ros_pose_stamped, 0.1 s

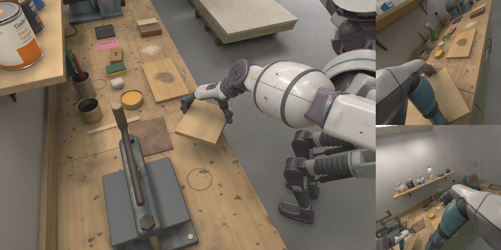R 502 -37 1449, 3 75 -67, 100 3 8, 119, tips 21 -14 152, 30 130 154, 6 130 155. L 532 403 1003, 2 5 -100, -100 -6 -3, 119, tips 22 27 145, 31 -139 149, 7 -139 150. Camera 278 1019 1708, 31 -58 -75, -89 -45 -3
right_pose: {position: {x: 0.5020, y: -0.0367, z: 1.4490}, orientation: {x: -0.625, y: -0.665, z: -0.310, w: 0.267}}
right_gripper: {position: 0.1190}
right_thumb: {thumb_x: 0.0213, thumb_y: -0.0136, thumb_z: 0.1519}
right_index: {index_x: 0.0300, index_y: 0.1296, index_z: 0.1536}
right_middle: {middle_x: 0.0057, middle_y: 0.1302, middle_z: 0.1545}
left_pose: {position: {x: 0.5323, y: 0.4026, z: 1.0027}, orientation: {x: -0.726, y: 0.687, z: 0.007, w: 0.025}}
left_gripper: {position: 0.1190}
left_thumb: {thumb_x: 0.0217, thumb_y: 0.0266, thumb_z: 0.1450}
left_index: {index_x: 0.0305, index_y: -0.1387, index_z: 0.1487}
left_middle: {middle_x: 0.0065, middle_y: -0.1386, middle_z: 0.1498}

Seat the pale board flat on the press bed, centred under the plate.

right_pose: {position: {x: 0.5015, y: -0.0352, z: 1.4492}, orientation: {x: -0.625, y: -0.665, z: -0.310, w: 0.266}}
left_pose: {position: {x: 0.5129, y: 0.4270, z: 1.0092}, orientation: {x: -0.667, y: 0.745, z: 0.008, w: 0.026}}
left_thumb: {thumb_x: 0.0208, thumb_y: -0.0031, thumb_z: 0.1531}
left_index: {index_x: 0.0289, index_y: -0.1137, index_z: 0.1555}
left_middle: {middle_x: 0.0058, middle_y: -0.1262, middle_z: 0.1514}
